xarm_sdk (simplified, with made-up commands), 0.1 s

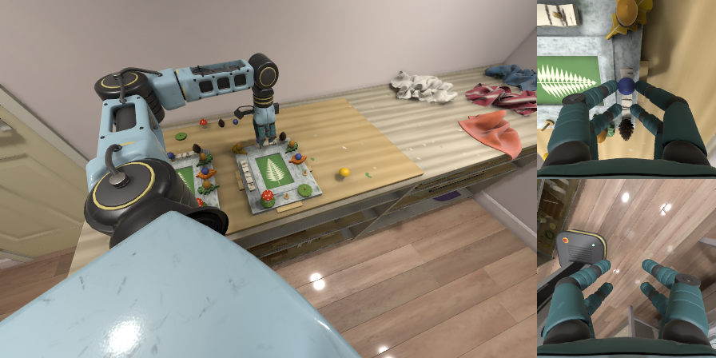R 308 -398 970, 0 0 -100, 19 -98 0, 40, tips 18 -28 131, 19 28 131, -19 28 131, -19 -28 131. L 441 425 917, 0 0 -100, 44 90 0, 20, tips 18 18 131, 19 -18 131, -19 -14 130, -19 13 130. Base. Head 46 53. Camera 103 53 1344, 41 43 -80, 72 -69 0
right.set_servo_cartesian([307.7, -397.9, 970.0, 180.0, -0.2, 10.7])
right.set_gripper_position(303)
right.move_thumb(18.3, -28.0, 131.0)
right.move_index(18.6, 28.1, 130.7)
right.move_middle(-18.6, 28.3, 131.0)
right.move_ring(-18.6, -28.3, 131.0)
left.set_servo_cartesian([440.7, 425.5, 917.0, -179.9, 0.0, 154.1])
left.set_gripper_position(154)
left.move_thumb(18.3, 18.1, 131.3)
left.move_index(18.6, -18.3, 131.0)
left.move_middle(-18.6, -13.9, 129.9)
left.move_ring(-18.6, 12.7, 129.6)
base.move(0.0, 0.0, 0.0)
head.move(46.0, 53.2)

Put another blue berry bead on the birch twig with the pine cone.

right.set_servo_cartesian([307.7, -397.8, 970.0, 180.0, -0.2, 10.7])
right.set_gripper_position(304)
right.move_thumb(18.3, -27.8, 131.1)
right.move_index(18.6, 28.2, 130.6)
right.move_middle(-18.6, 28.4, 130.9)
right.move_ring(-18.6, -28.4, 130.9)
left.set_servo_cartesian([440.9, 424.8, 908.4, -179.9, 0.0, 154.1])
left.set_gripper_position(37)
left.move_thumb(18.3, 15.5, 130.8)
left.move_index(18.6, -14.0, 130.0)
left.move_middle(-18.6, -14.3, 130.0)
left.move_ring(-18.6, 13.2, 129.7)
base.move(0.0, 0.2, 0.0)
